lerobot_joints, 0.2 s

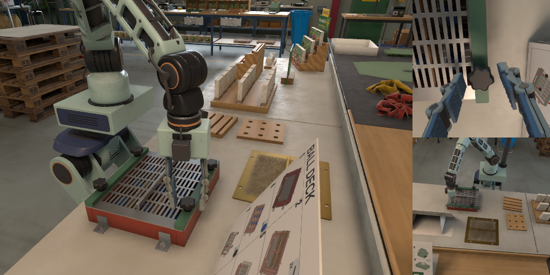R joints 61 39 31 99 -25 49 -122, 433 -314 91, 0 0 -100, 98 22 0, 50. Torso joints 338. Base. Camera 629 -768 500, -28 84 -46, 95 32 0
{"j1.pos": 60.8, "j2.pos": 38.7, "j3.pos": 30.9, "j4.pos": 98.9, "j5.pos": -24.8, "j6.pos": 49.3, "j7.pos": -121.8, "grip.pos": 36, "t1.pos": 338.2, "forward.pos": 0.0, "left.pos": 0.0, "turn_left.pos": 0.0}

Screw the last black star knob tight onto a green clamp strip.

{"j1.pos": 65.8, "j2.pos": 40.7, "j3.pos": 37.8, "j4.pos": 99.1, "j5.pos": -30.4, "j6.pos": 50.6, "j7.pos": -147.2, "grip.pos": 36, "t1.pos": 338.2, "forward.pos": 0.0, "left.pos": 0.0, "turn_left.pos": 0.0}
